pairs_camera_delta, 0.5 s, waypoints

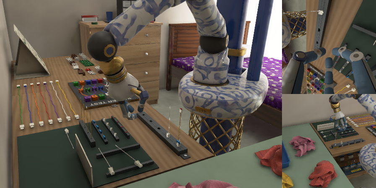R -20 53 790, 30 68 67, -91 41 -1, 17, tips 0 -17 147, 14 8 146, -15 8 147. Camera 430, 1 -93 -36

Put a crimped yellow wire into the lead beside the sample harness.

position x=-55 y=-25 z=+10 rotation rx=-9.4 ry=-27.4 rz=-12.6 grip=+1 thumb thumb_x=+0 thumb_y=-1 thumb_z=+0 index index_x=+0 index_y=+0 index_z=+0 middle middle_x=+0 middle_y=+0 middle_z=+0
